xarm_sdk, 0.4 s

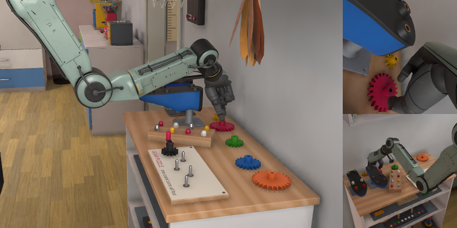R 713 -59 51, 23 -21 -95, 69 73 1, 20, tips 20 29 148, 20 84 150, 8 52 89, -14 48 80. Base. Camera -154 -1148 508, 50 81 -32, 85 -52 1
arm.set_servo_cartesian([713.3, -59.2, 51.2, 179.6, 18.2, 136.5])
arm.set_gripper_position(149)
arm.move_thumb(19.6, 29.1, 148.4)
arm.move_index(19.8, 84.5, 149.9)
arm.move_middle(8.1, 52.2, 89.5)
arm.move_ring(-13.7, 48.4, 79.7)
base.move(0.0, 0.0, 0.0)

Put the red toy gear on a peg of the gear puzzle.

arm.set_servo_cartesian([712.9, -59.8, 30.1, 179.5, 18.3, 136.5])
arm.set_gripper_position(87)
arm.move_thumb(20.7, 37.0, 147.0)
arm.move_index(20.9, 77.1, 148.4)
arm.move_middle(8.2, 52.4, 86.9)
arm.move_ring(-13.5, 48.4, 77.3)
base.move(-0.1, 0.0, 0.0)
